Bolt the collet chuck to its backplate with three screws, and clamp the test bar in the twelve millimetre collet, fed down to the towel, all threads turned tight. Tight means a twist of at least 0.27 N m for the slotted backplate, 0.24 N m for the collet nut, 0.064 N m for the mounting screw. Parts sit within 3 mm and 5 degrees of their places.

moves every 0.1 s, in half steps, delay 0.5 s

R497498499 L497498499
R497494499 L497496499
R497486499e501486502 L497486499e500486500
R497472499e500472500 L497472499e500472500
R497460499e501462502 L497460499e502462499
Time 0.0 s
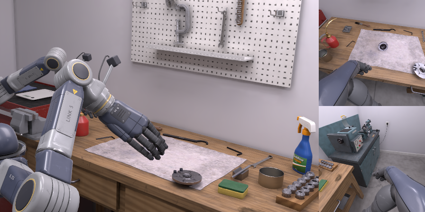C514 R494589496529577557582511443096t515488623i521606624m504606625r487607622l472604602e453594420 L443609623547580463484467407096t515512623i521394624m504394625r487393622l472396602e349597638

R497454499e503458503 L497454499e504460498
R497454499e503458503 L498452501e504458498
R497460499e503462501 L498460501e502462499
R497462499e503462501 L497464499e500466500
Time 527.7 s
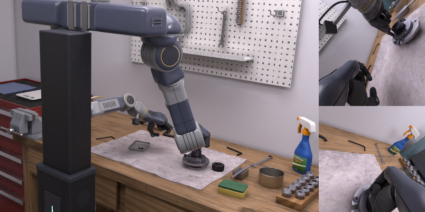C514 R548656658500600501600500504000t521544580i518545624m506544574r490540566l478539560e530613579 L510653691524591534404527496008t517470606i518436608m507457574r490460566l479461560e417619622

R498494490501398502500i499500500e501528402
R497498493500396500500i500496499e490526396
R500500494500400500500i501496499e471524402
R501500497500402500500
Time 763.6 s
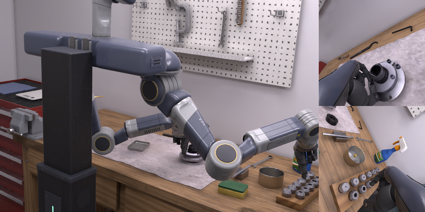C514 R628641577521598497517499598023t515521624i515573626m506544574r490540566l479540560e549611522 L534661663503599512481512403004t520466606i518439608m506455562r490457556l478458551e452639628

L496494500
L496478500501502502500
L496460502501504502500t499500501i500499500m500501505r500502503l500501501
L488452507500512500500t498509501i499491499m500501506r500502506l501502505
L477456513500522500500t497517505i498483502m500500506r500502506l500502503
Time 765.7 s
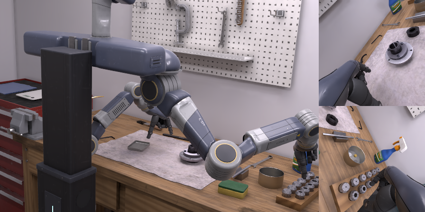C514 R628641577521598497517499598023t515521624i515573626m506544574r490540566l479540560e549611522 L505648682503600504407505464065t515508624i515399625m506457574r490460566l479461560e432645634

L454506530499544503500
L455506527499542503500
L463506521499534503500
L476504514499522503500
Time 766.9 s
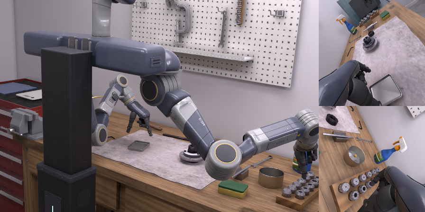C514 R628641577521598497517499598023t515521624i515573626m506544574r490540566l479540560e549611522 L484651696500600500406500533065t515508624i515399625m506457574r490460566l479461560e439641649

Lt500502500i504497500m499495524
Lt500503499i507496499m498472544
Lt500504499i507496499m499449543
Lm499444524
Lm502467505
Lm502485499
Lm502495499
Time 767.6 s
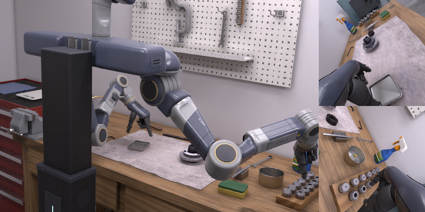C514 R628641577521598497517499598023t515521624i515573626m506544574r490540566l479540560e549611522 L485651696500600500406500533067t515509624i518398625m506455592r490460566l479461560e439641649

hold
hold
hold
hold
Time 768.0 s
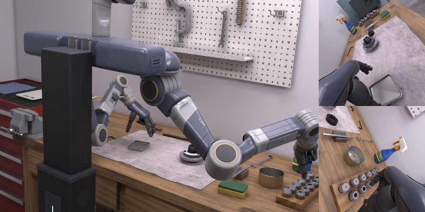C514 R628641577521598497517499598023t515521624i515573626m506544574r490540566l479540560e549611522 L485651696500600500406500533096t515512623i523396625m505398626r490460566l479461560e439641649

L496510502t500495501i500501500m500501500
L497526503t500490503i500502501m500503501r500500499l500500499
L497542503t500496501i500502500m500504500r499500500l501500500
L497552503t500496501i500498499m500502500r499500500
L497550503t500493501i500501500m500503500r500500499l500500499
L496540502t500502500i501500500m500501500r500500501l499500500
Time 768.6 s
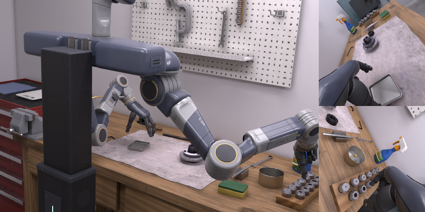C514 R628641577521598497517499598023t515521624i515573626m506544574r490540566l479540560e549611522 L485651696500600500406500533096t515512623i523396625m506394625r490460566l479461560e439641649

L496526500m500501500l500500501
L497514499r500500501l501500501
Ll501500500
hold
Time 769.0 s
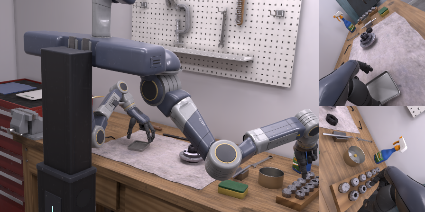C514 R628641577521598497517499598023t515521624i515573626m506544574r490540566l479540560e549611522 L485660697500600500406500533091t515505625i523399626m506398625r490460566l479461560e436642646

Lt500497500i500504500m500504500
Lt500489500i500512500m500512500
Lm500512500
Lt500491500i500508500m500505500
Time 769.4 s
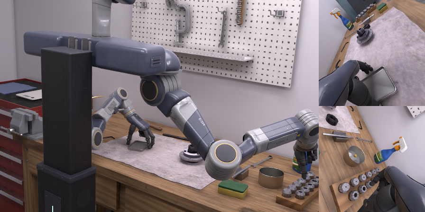C514 R628641577521598497517499598023t515521624i515573626m506544574r490540566l479540560e549611522 L484666697500600500406500533092t515506625i524399626m506399625r490460566l479461560e435643644

Lt500503500i500499500m500505500
Lt500497500i499501500m500502500r500500499
Lt500491500i499504500m500504499r500500497l500500498
Lt500485500i499506500m500504499l501500497
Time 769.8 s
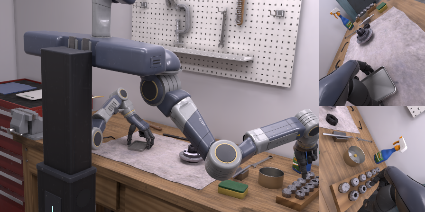C514 R628641577521598497517499598023t515521624i515573626m506544574r490540566l479540560e549611522 L484666697500600500406500533076t515499625i524408626m506407625r490460566l479461560e435643644

Lt500487500m500505499r500500497
Lt500487500i500507500m500507500r500500497l501499497
Lt501487500m500508500r500500497
Lr500500497l500500498
Lr500500497l500500498
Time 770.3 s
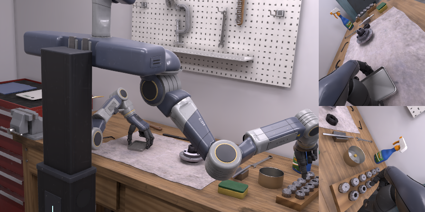C514 R628641577521598497517499598023t515521624i515573626m506544574r490540566l479540560e549611522 L484667697500600500406500533071t515497625i523411626m506410625r490460564l479461558e435643644

hold
L498494501m500507499r500499498l500499498
L498486501
L496474502500498500500
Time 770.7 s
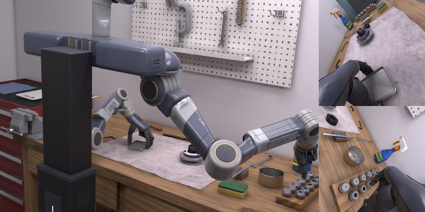C514 R628641577521598497517499598023t515521624i515573626m506544574r490540566l479540560e549611522 L484667697500600500406500533070t515496625i524411625m506411625r490460561l479460555e435643644

L496466506500494500500r500499499l500499499
L496470517500480500500e515496505
L494480528500466500500
L492488540500452500500r499499499
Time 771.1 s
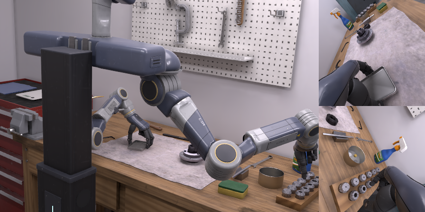C514 R628641577521598497517499598023t515521624i515573626m506544574r490540566l479540560e549611522 L485666697500600500406500533070t515497625i524411625m507411625r490460558l479460553e435643644

L492494549500442500500
L492498551500438500500
L493498552502438499500
L493498552502438499500
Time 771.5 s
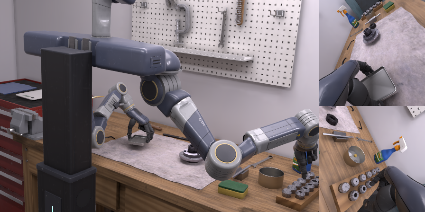C514 R628641577521598497517499598023t515521624i515573626m506544574r490540566l479540560e549611522 L484660700500600500403500523070t515497625i524411625m507411625r490459557l478459552e437642646

L491496553502438499500
L491496553501438502500
L492498551501438502500
L492498551502438499500
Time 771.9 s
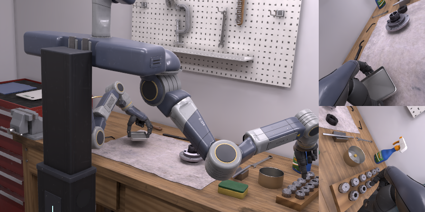C514 R628641577521598497517499598023t515521624i515573626m506544574r490540566l479540560e549611522 L483659710500600499402500479070t516497625i524411625m507411625r490458556l478459551e437642645

L492498551502438499500
L489498548501438502500
L488498544501438502500
L484500541502438499500
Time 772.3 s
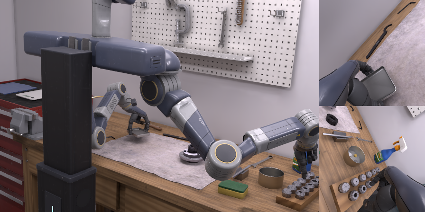C514 R628641577521598497517499598023t515521624i515573626m506544574r490540566l479540560e549611522 L482658722499600499423499436070t516497625i524411625m507411625r490458556l478459551e438642644

L483502539502438499500e537482511
L483502539500436500500
L485502538500438500500
L483502539501438502500
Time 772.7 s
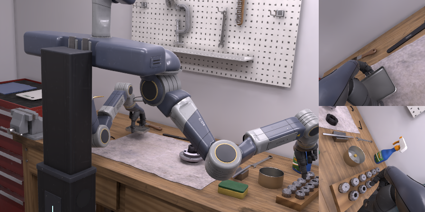C514 R628641577521598497517499598023t515521624i515573626m506544574r490540566l479540560e549611522 L480658735500600499467499406070t516497625i524411625m507411625r490458556l478459551e443640646

L483500539501438502500
L484500541500438500500
L482500540500438500500
L480500541500440500500
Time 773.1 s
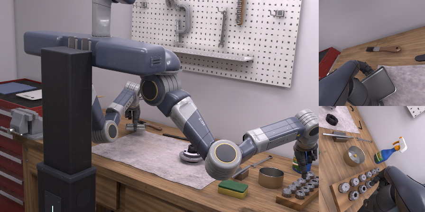C514 R628641577521598497517499598023t515521624i515573626m506544574r490540566l479540560e549611522 L477659742500600500508500400070t516497625i524411625m507411625r490458556l478459551e449637648

L477502539502448499500
L466504540502462499500
L456504540500478500500
L447504541500490500500
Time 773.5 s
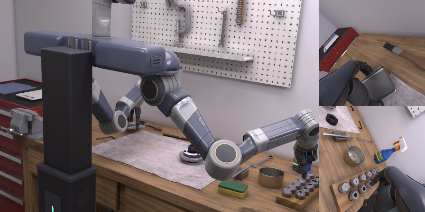C514 R628641577521598497517499598023t515521624i515573626m506544574r490540566l479540560e549611522 L474659751500600499553499415070t516497625i524411625m507411625r490458556l478459551e458629657

L443506540
L446508537
L451510533
L462512524
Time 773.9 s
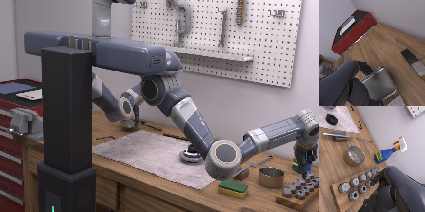C514 R628641577521598497517499598023t515521624i515573626m506544574r490540566l479540560e549611522 L468660760500600500579500439070t516497625i524411625m507411625r490458556l478459551e462619669

L476514516
L486516508
L489514505
L492512501
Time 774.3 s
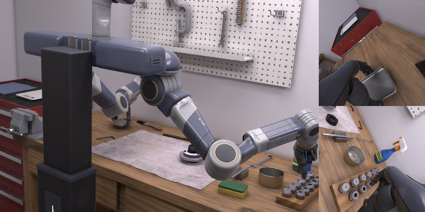C514 R628641577521598497517499598023t515521624i515573626m506544574r490540566l479540560e549611522 L457662769500600499580500441070t516497625i524411625m507411625r490458556l478459551e457616676

L494506502
hold
hold
hold
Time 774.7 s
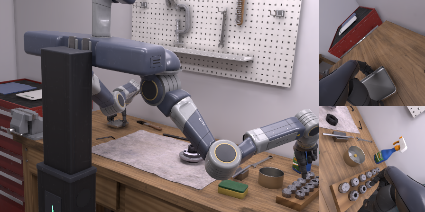C514 R628641577521598497517499598023t515521624i515573626m506544574r490540566l479540560e549611522 L452666773500600499580500440070t516497625i524411625m507411625r490458556l478459551e454615680

L497500499
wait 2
L497500499t500490500i500505500m500505499r500499499
Lt500497500i500502500m500502500
Lt500501500i500499500m500499500r500501500
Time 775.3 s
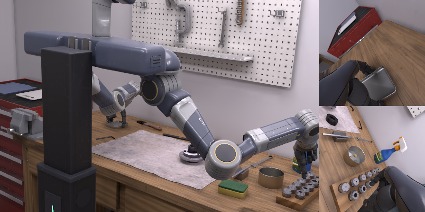C514 R628641577521598497517499598023t515521624i515573626m506544574r490540566l479540560e549611522 L451667773500600500580500440070t516497625i524411625m507411625r490458556l478459551e453615680

Lt500502500i500498500m500498500r500501500
Lt500503500i500496500m500496500
Lt500504500i500495500m500496500
Lt500507500i500491500m500490500r500501502l500501501
Li500492500r500501506l501502505
Lr500501505l500501504
Lt500501500
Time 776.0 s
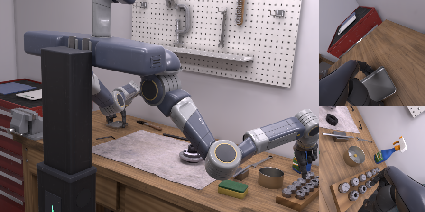C514 R628641577521598497517499598023t515521624i515573626m506544574r490540566l479540560e549611522 L451667773500600500580500440075t515499624i524410625m507409625r490458556l478459551e453615680

Lr500500502l500500502
Lr500500502
Lr500500502
Lr500500502l501500502
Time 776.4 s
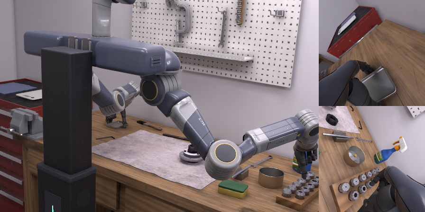C514 R628641577521598497517499598023t515521624i515573626m506544574r490540566l479540560e549611522 L451667773500600500580500440092t515507624i524399625m507399625r490460561l478460555e453615680

L497496499r500500502
L497486499r500500502
L498476496l500501501
L510468487
L527466476
L549474461
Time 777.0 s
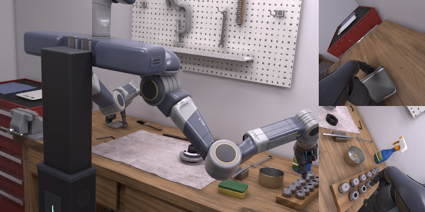C514 R628641577521598497517499598023t515521624i515573626m506544574r490540566l479540560e549611522 L451667773500600500580500440093t515507624i524399625m507399625r490460564l479460558e453615680

L565484448
L569488446503504501500e533512459
L564484450506510504500e529514456
L554478457508518510500
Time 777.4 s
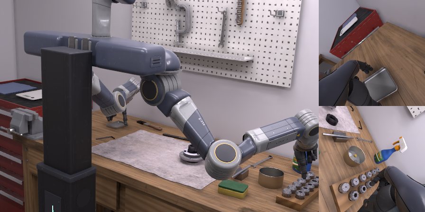C514 R628641577521598497517499598023t515521624i515573626m506544574r490540566l479540560e549611522 L453662771500600500580500441093t515507624i524399625m507399625r490460566l478461559e455615679

L545474462512526513500
L538474465512528513500
L535474469513526512500
L527480476510520509500
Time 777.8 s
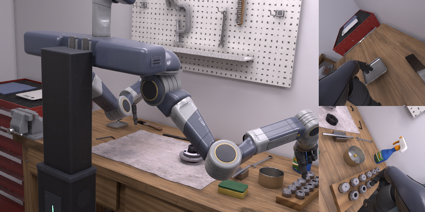C514 R628641577521598497517499598023t515521624i515573626m506544574r490540566l479540560e549611522 L468658761499600502579502439093t515507624i524399625m507399625r490460566l478461559e461618671

L518486486507514506500
L507492495
hold
L496500500
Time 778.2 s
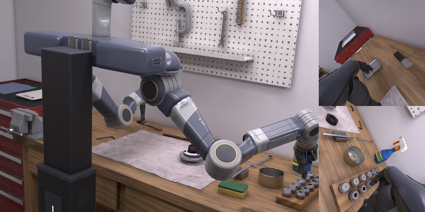C514 R628641577521598497517499598023t515521624i515573626m506544574r490540566l479540560e549611522 L478652753491599512565515426093t515507624i524399625m507399625r490460566l478461559e463624661

hold
L497500499500500500500
hold
L501500502499502498500
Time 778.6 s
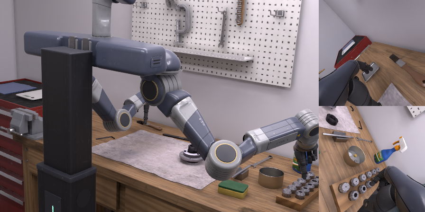C514 R628641577521598497517499598023t515521624i515573626m506544574r490540566l479540560e549611522 L482649751488598517558521421093t515507624i524399625m507399625r490460566l478461559e462627656

L506500504498506496500
L509498507497510493500e492502512
L514498507496512491500e487502516
L518500508496516491500e485502517
L523500508495520489500e483502518
L529498508495522487500e482502518
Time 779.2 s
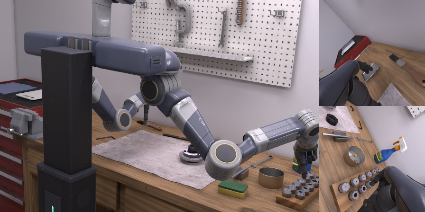C514 R628641577521598497517499598023t515521624i515573626m506544574r490540566l479540560e549611522 L482650751489598517558520421093t515507624i524399625m507399625r490460566l478461559e462627656

L535496505494526485500e479502522
L538496502495530483500e475504523
L539496499495532483500e470504523
L543496493495534483500e469504524
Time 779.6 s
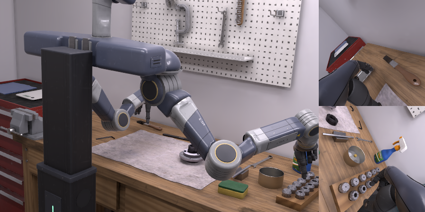C514 R628641577521598497517499598023t515521624i515573626m506544574r490540566l479540560e549611522 L486650752496599515551515415093t515507624i524399625m507399625r490460566l478461559e460627659

L544498486492538481500e467504524
L546498479492540481500e464504523
L547498472494540481500e461504522
L546498464494542479500e459504521
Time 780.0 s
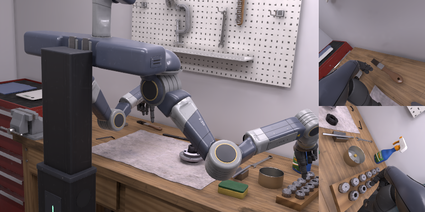C514 R628641577521598497517499598023t515521624i515573626m506544574r490540566l479540560e549611522 L496649753511599509531506405093t515507624i524399625m507399625r490460566l478461559e453628665

L544498454492544480500e458502519
L541498447492544480500e457502517
L536500440489542479500e457502515
L529500434488540477500e457502511
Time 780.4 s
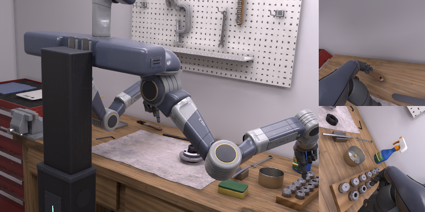C514 R628641577521598497517499598023t515521624i515573626m506544574r490540566l479540560e549611522 L506649750523597501507499400093t515507624i524399625m507399625r490460566l478461559e447629668

L525498429488538477500e456502509
L520498427487536477500e458502508
L516496427484534476500e460502508
L509494427484530476500e461502505
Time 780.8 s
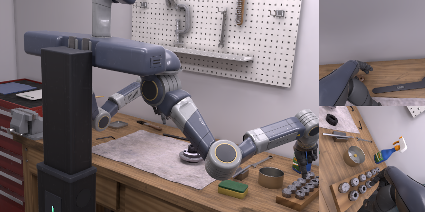C514 R628641577521598497517499598023t515521624i515573626m506544574r490540566l479540560e549611522 L517649740535593486474495404093t515507624i524399625m507399625r490460566l478461559e438630672

L504494429484526476500e461500501
L501492433482524477500e465500499
L499490438483520479500e470500499
L496488443484518481500e472500501
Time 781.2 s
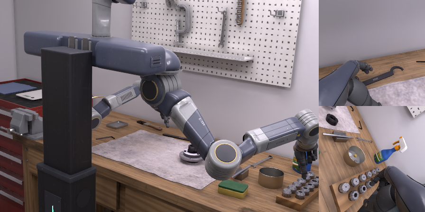C514 R628641577521598497517499598023t515521624i515573626m506544574r490540566l479540560e549611522 L523649724542584467446494416093t515507624i524399625m507399625r490460566l478461559e428631674

L495488450484514481500e474500500
L493488457484512483500e478500498
L492490464488510486500e481500497
L492490471488506487500e484500498
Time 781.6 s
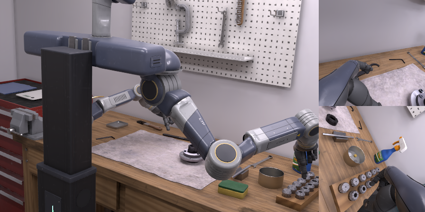C514 R628641577521598497517499598023t515521624i515573626m506544574r490540566l479540560e549611522 L526647708547571448429495430093t515507624i524399625m507399625r490460566l478461559e420631674

L494490474489504489500e487500499
L494492481493504492500e491498499
L495496489494502496500e496498500
L496498495497502497500
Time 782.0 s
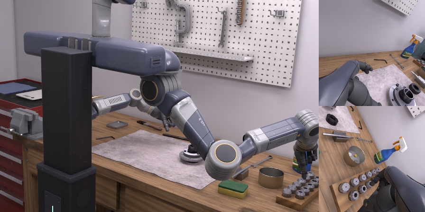C514 R628641577521598497517499598023t515521624i515573626m506544574r490540566l479540560e549611522 L525644696549557435421498439093t515507624i524399625m507399625r490460566l478461559e413631674

hold
L497498499500500500500
hold
hold
